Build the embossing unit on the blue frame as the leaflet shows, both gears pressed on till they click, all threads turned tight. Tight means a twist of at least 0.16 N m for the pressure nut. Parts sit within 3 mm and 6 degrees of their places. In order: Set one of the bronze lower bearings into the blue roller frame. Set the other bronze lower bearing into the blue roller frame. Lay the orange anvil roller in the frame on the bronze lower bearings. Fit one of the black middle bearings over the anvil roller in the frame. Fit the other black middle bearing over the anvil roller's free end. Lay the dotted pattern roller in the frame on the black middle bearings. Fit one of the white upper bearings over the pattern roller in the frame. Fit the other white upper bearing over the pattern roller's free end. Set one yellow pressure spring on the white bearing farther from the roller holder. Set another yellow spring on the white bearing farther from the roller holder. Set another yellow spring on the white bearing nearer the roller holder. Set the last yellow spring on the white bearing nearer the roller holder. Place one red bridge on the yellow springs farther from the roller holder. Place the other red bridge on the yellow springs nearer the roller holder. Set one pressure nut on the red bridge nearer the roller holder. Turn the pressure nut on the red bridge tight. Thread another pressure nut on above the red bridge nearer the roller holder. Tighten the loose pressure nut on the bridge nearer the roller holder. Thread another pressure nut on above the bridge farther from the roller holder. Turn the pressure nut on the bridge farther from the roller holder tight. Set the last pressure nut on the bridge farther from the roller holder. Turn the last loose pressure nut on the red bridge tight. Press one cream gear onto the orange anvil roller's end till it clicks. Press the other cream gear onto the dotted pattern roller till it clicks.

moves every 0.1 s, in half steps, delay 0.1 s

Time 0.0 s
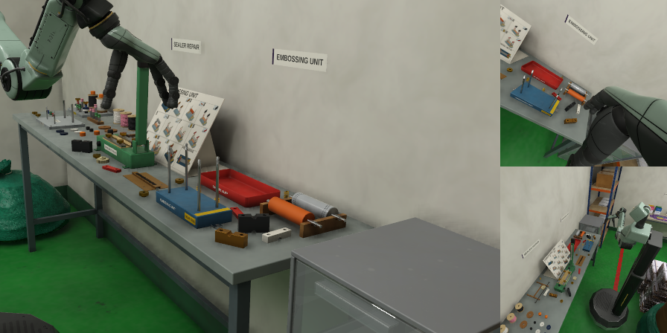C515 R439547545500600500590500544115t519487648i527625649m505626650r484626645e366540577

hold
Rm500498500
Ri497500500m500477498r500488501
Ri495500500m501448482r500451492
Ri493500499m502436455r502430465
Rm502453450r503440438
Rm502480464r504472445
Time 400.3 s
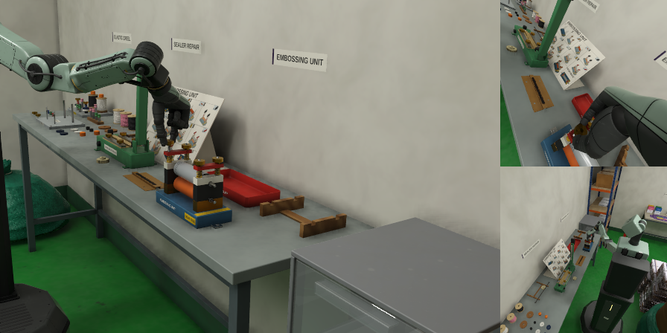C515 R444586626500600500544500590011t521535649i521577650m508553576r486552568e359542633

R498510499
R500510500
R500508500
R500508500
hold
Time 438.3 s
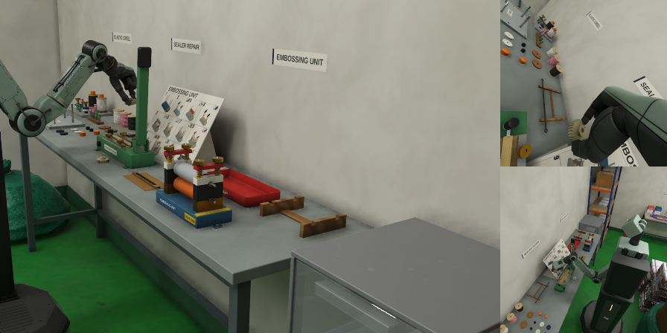C515 R382582783538592514519478596022t519527649i520582650m508553576r486551568e312591706

R441556450496526524500
R440560449495526526500
R440556449495528526500
R439552446494528524500
R439550446494528524500
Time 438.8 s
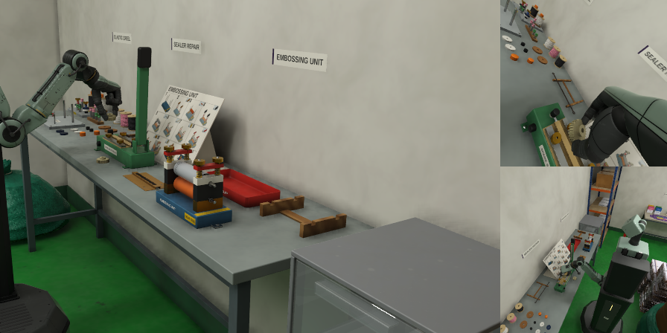C515 R365596768518598504547488587022t519527649i520582650m508553576r486551568e298599695

R441544445495528522500
R442540443495528522500
R450532451496526518500
R461522461496522514500
R477512477497512507500
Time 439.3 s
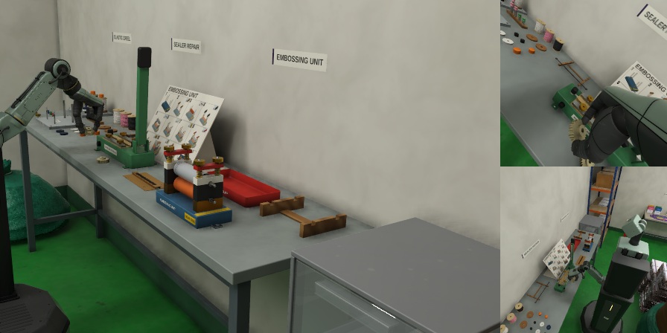C515 R349607753500600499569501572022t519527649i520582650m508553576r486551568e284603683

hold
R500502500499500502500
hold
hold
B500500494
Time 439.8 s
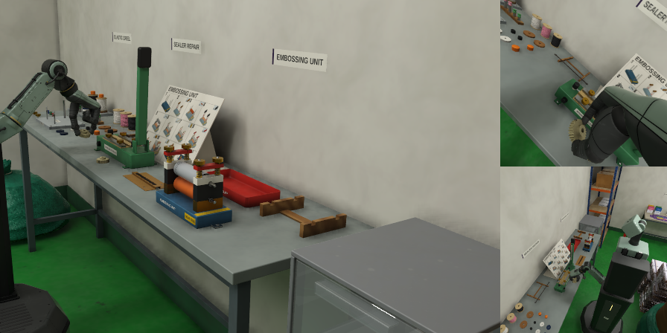C515 R347608751497600498572504570022t519527649i520582650m508553576r486551568e282603681

B500500484
B500500471
B500500460
B500500452
B500500446
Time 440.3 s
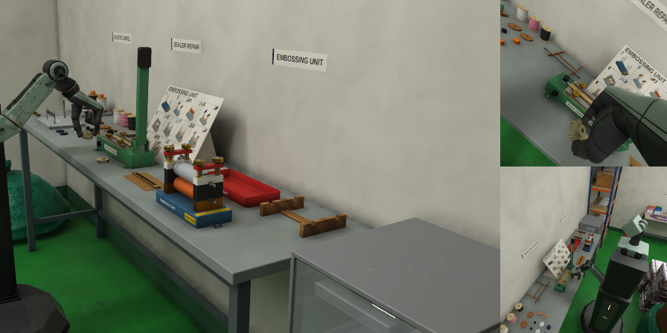C515 R352608743497600498578504562022t519527649i520582650m508553576r486551568e281603680

B500500442
R501500498 B500500441
B500500443
B500500448
B500500455
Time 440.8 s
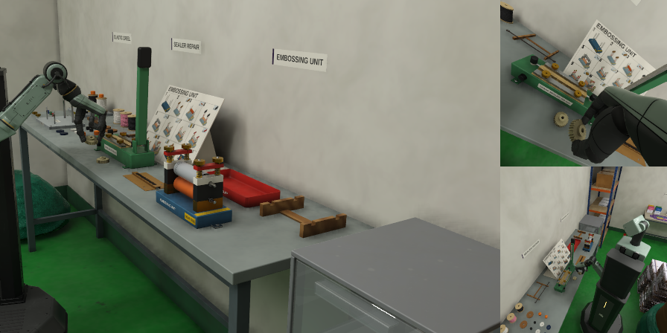C515 R362608722497600499590504544022t519527649i520582650m508553576r486551568e278603676

B500500465
R500500502 B500500476
B500500488
R500498502 B502500498
B506500506
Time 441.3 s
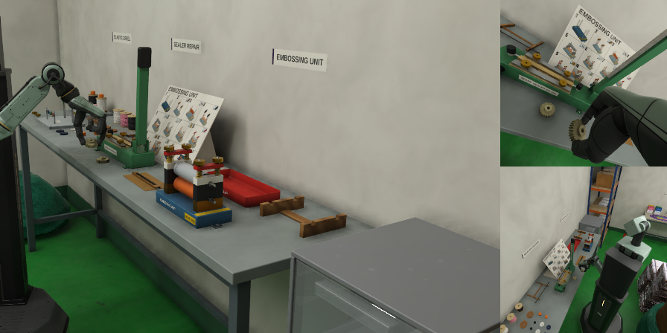C515 R364608712497600499594504535022t519527649i520582650m508553576r486551568e276603675

B512500513
R500500498 B519500519
B525501524
B531501529
R500500500 B536501533
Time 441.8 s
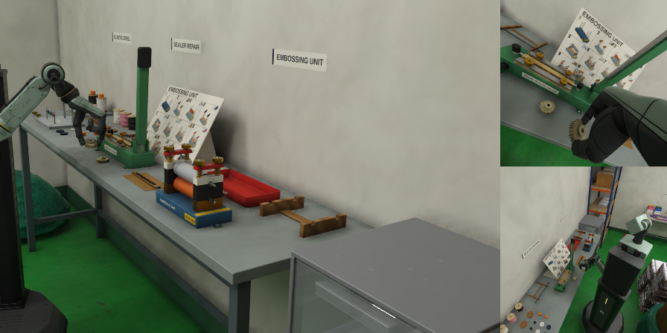C515 R364608709497600498591504541022t519527649i520582650m508553576r486551568e279603667

B541501538
B545502543
B549502547
B553503549
B557503552
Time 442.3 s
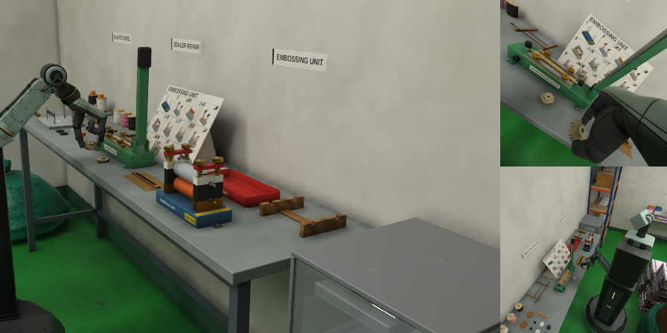C515 R366608702497600498583504555022t519527649i520582650m508553576r486551568e288603647

B559503553
B561503556
B562504558
B563504559
B564504558
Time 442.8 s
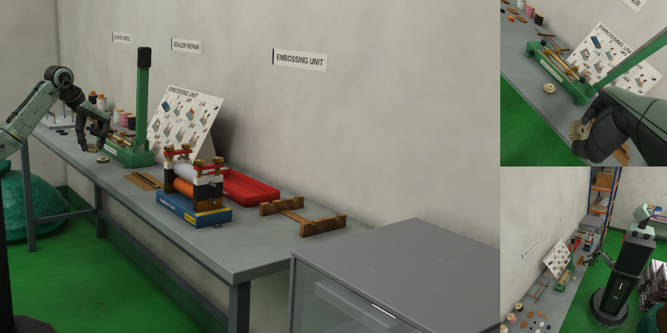C515 R371608692498600497569504572022t519527649i520582650m508553576r486551568e306603622

B564504557
B562503557
B560503555
B558503555
B556503552
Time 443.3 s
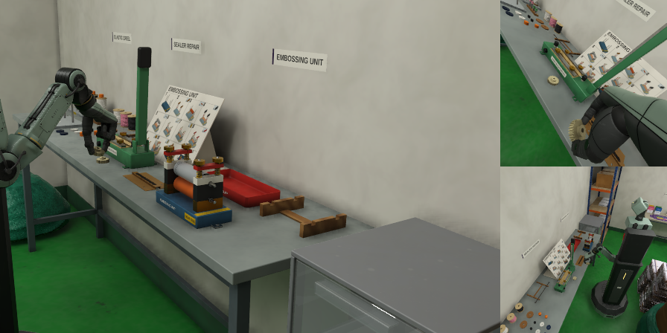C515 R378608682498600497551504586022t519527649i520582650m508553576r486551568e331603600

B553503548
B549503545
B544502540
B540502535
B535502532
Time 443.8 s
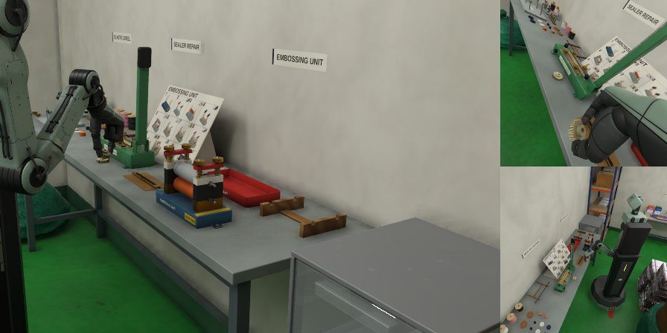C515 R386608676499600497535504593022t519527649i520582650m508553576r486551568e355603587

B529501527
B523501520
B518501516
R500500500 B512501511
R500500500
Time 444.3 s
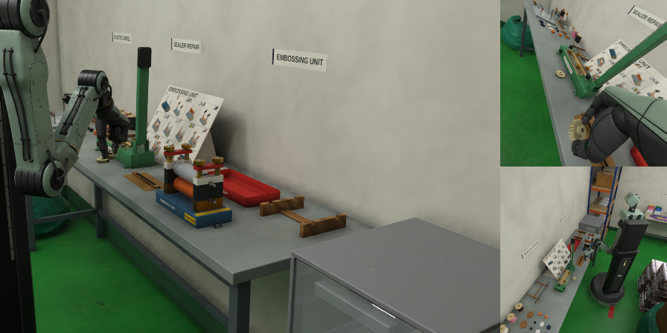C515 R390608674499600497527504596022t519527649i520582650m508553576r486551568e368603581

hold
hold
hold
hold
hold
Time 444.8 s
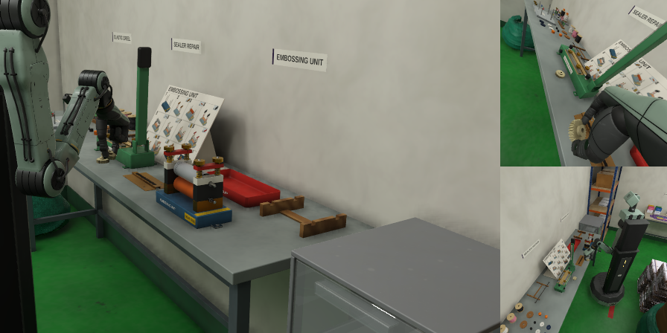C515 R390608674499600496527504596022t519527649i520582650m508553576r486551568e369603581

hold
hold
B500500500 E496500
E477500
E446500
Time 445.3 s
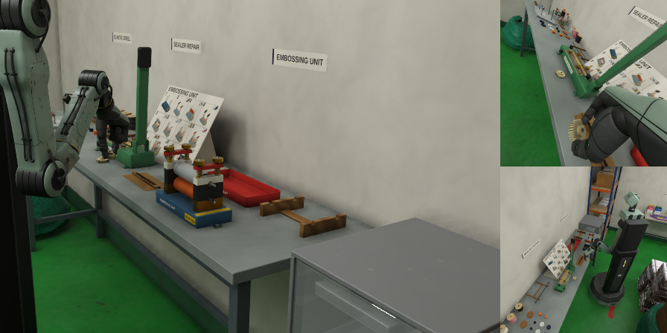C515 R390608674499600496527504596022t519527649i520582650m508553576r486551568e369603581

E412500
E388500
E379500
E389500
E415500
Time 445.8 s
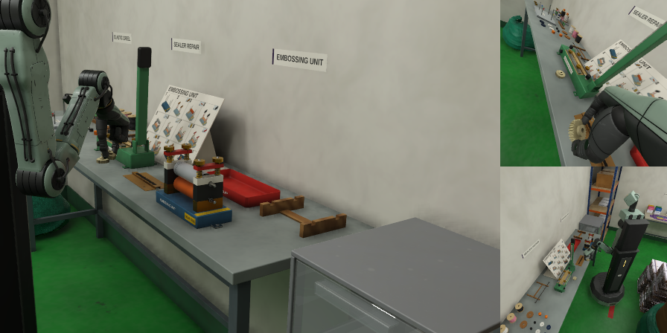C515 R390608674499600496527504596022t519527649i520582650m508553576r486551568e369603581

hold
hold
hold
hold
hold
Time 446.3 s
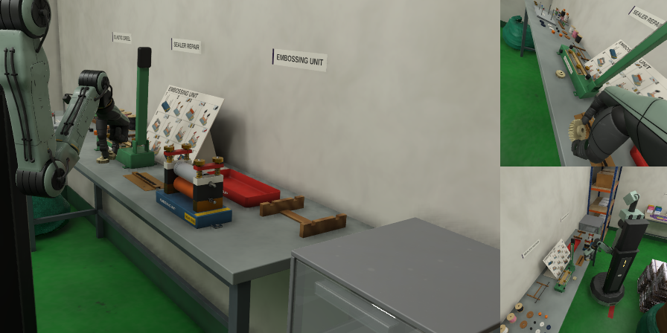C515 R390608674499600496527504596022t519527649i520582650m508553576r486551568e369603581

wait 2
R519500485500504508500
R541500469503508517500
R551498459504512523500
R552494453506512524500
R550492451508512524500
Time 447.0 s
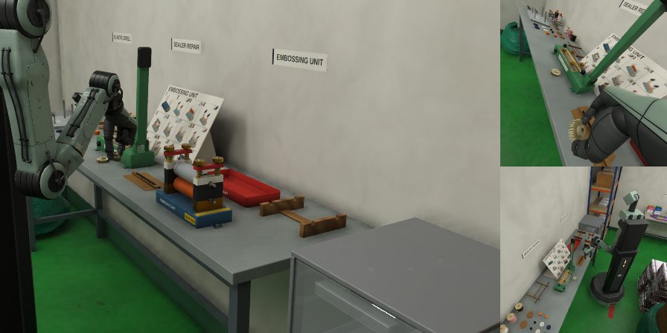C515 R396608669487599499531505595022t519527649i520582650m508553576r486551568e370603578

R547488448510512522500
R543484447510512522500
R539480445512512521500
R537478444513512519500
R534474443515512517500
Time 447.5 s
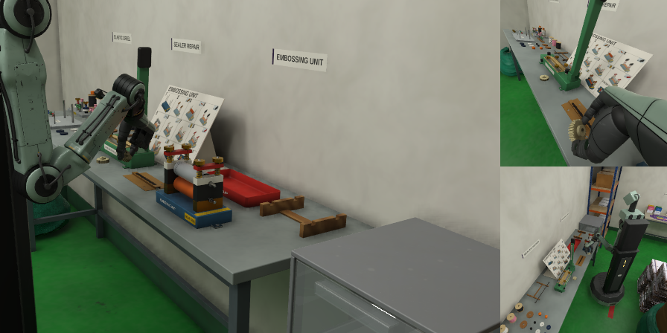C515 R408604655466593512541503591022t519527649i520582650m508553576r486551568e369604573

R528470440517510516500
R524470440518510514500
R522468441518510512500
R518464440520510512500
R516464438520510510500
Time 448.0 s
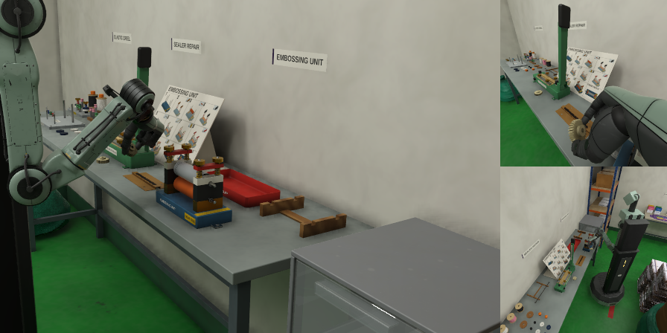C515 R416595639456584532551494586022t519527649i520582650m508553576r486551568e365604571

R514468438521510508500
R516476438519510506500
R529494434517514507500
R542512431517516509500
R549530426516518511500
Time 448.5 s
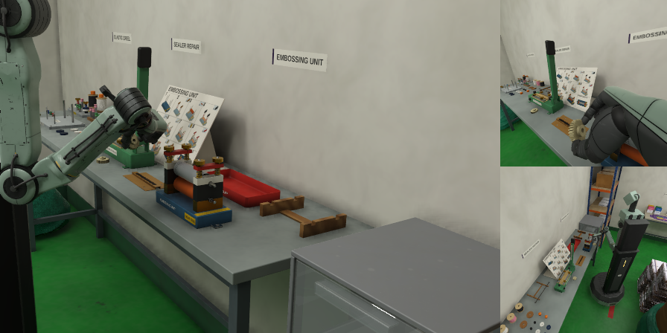C515 R421587622455572553561482577022t519527649i520582650m508553576r486551568e361604572

R552542423516522513500
R549548418516524511500
R544550413517524509500
R540548412517524507500
R539546416515522505500
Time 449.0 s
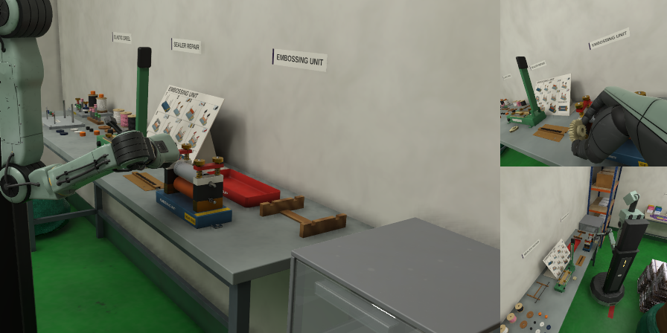C515 R435597601462556574578476558022t519527649i520582650m508553576r486551568e362604573

R544546421510518502500
R551546424506516501500
R559544426504512501500
R562544431502508500500
R572542443502504500500
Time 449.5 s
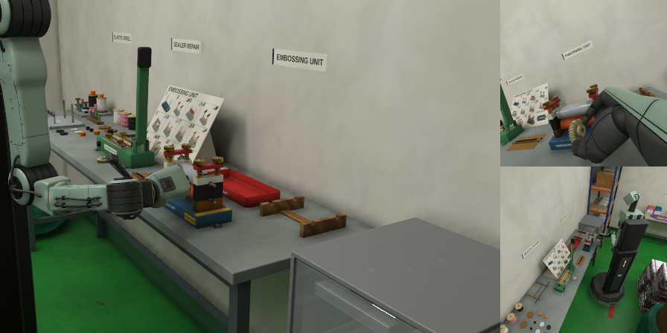C515 R448608579475546585587472540022t519527649i520582650m508553576r486551568e371604568

R581538459504498503500
R583532480504490503500
R584524496504486503500
R582516508503486505500
R579508515503486505500
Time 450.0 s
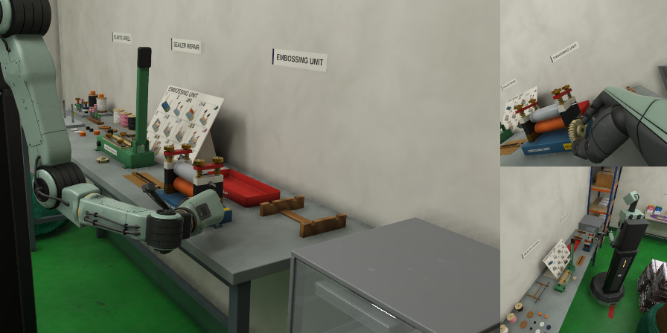C515 R470617569470540587586472543022t519527649i520582650m508553576r486551568e392599553

R571504522502488502500
R555500531502490502500
R532498537502492502500
R508498534500496502500
R495500526
